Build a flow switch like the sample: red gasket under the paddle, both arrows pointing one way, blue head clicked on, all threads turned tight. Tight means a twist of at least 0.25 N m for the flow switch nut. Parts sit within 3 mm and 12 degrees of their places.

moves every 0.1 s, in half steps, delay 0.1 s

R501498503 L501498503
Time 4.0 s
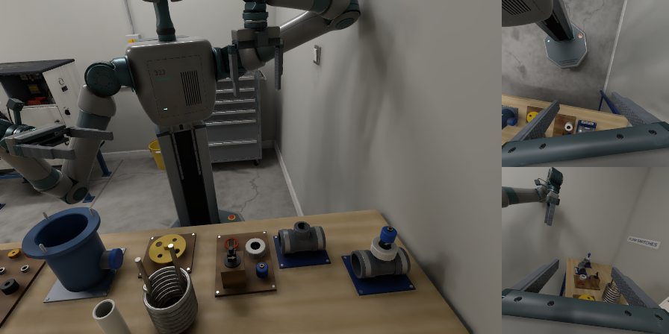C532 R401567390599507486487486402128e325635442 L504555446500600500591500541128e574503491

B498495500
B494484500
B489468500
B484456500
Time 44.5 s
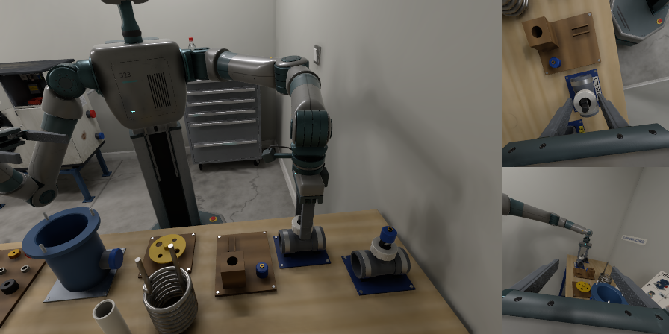C532 R371567388599507486487486402128e295635439 L529618364500600500480500598062e530543450

L501498503500344500500
L501498503500344500500e495492497
L501498503500344500500
L501498503500344500500
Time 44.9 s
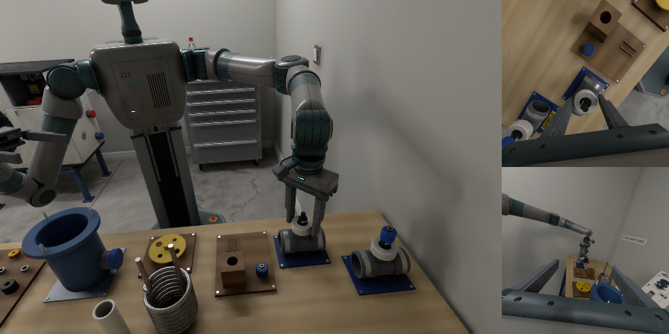C532 R371567388599507486487486402128e295635439 L529618364500600500413500550062e530542450

L498498503500344500500
L499498502500344500500
L499498502498344499500
L501498503500344500500
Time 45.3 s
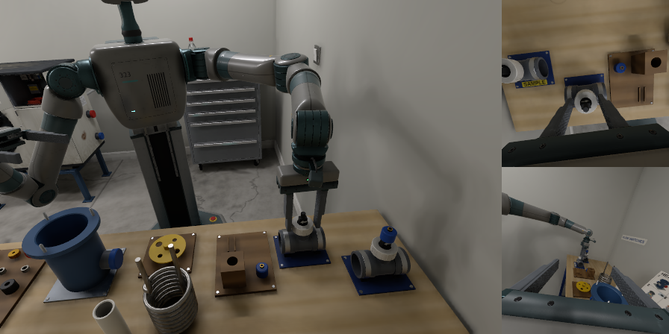C532 R371567388599507486487486402128e295635439 L529618364500600500405500468062e530542450

L501498503500346500500
L501498503500346500500
L499498502500348500500
L498498503500366500500
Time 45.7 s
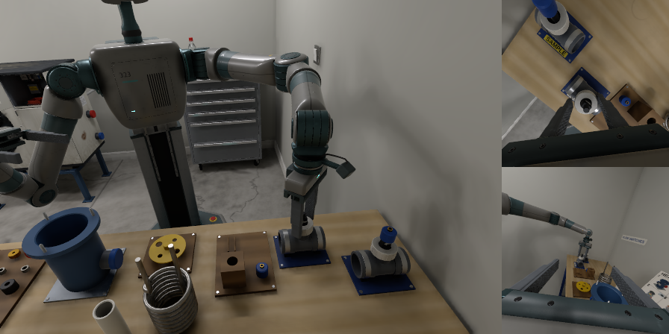C532 R371567388599507486487486402128e295635439 L529618364500600500461500408062e530541450

L498498503500394500487
L500498504500442500500
L501498503500492500500
L501498503500554500500e493496493
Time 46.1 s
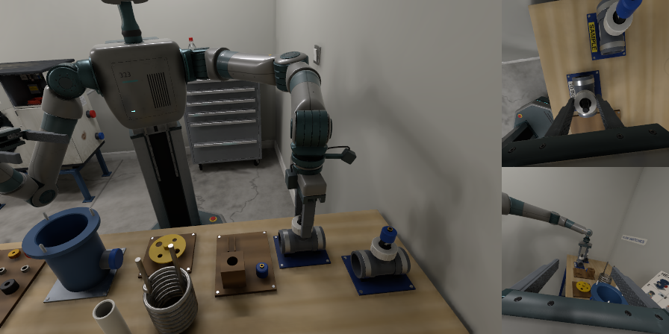C532 R371567388599507486487486402128e295635439 L529618364500600500513500401052e530541450

L501498503500604500500
L501498503500638500496
L501498503500652500500
L501498503500658500500
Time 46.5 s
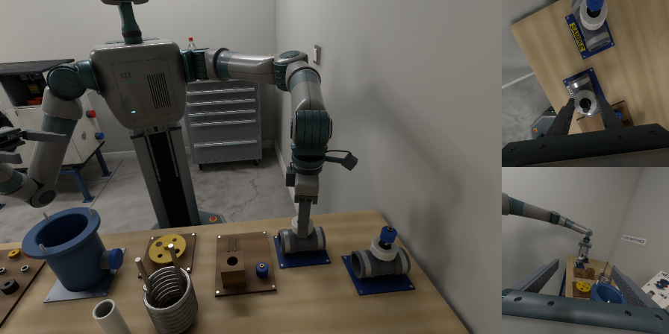C532 R371567388599507486487487402128e295635439 L529618364500600500462500408052e530541449

L501498503500658500500
L501498506500660500500
L501498506500658500500
L501498506498658499500
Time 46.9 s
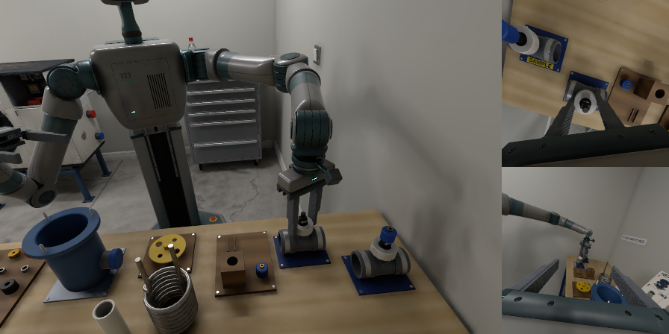C532 R371567388599507486487486402128e295635439 L529618364500600500405500469052e530542450

L502498504500658500500
L502498504500660500500
L502498504500660500500
L502498504500660500500
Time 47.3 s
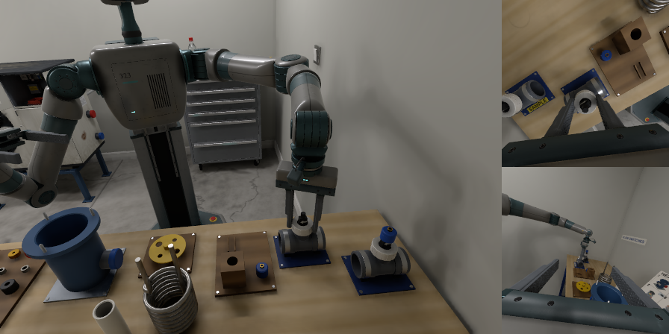C532 R371567388599507486487486402128e295635439 L529618364500600500414500552052e530543450

L502498504500658500500
L502498504498658499500e498500496
L502498504498658499500
L502498504500658500500
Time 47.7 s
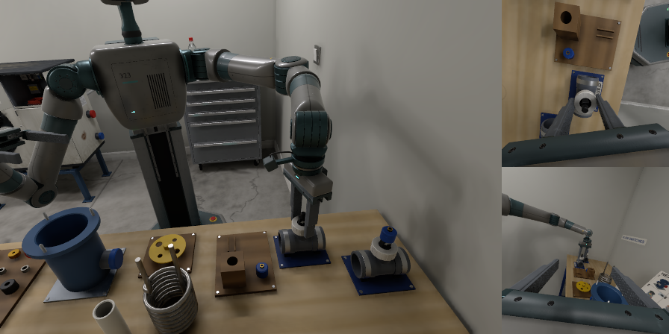C532 R371567388599507486487486402128e295635439 L529618364500600500483500599052e530543450

L502498504500658500500
L502498504500660500500
L502498504500656500500
L502498504500640500500
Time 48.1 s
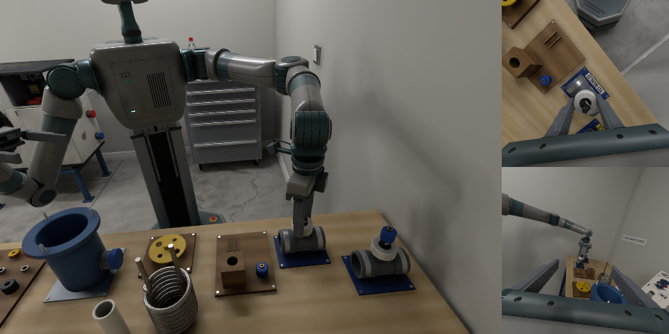C532 R371567388599507486487486402128e295635439 L529619364500600500564500577052e530544450

L502498504500616500500
L502498504500578500500
hold
hold
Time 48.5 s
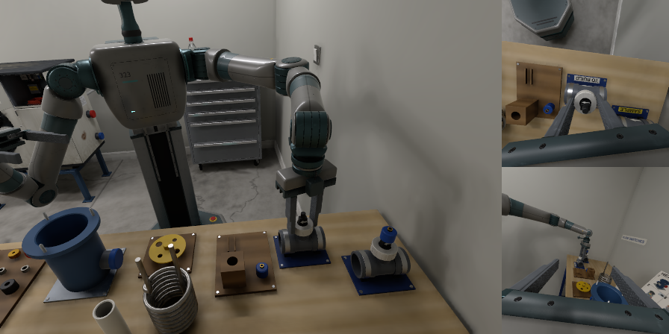C532 R371567388599507486487487402128e295635439 L529619364500600500596500527052e530545450

hold
hold
hold
L502498504500482500510
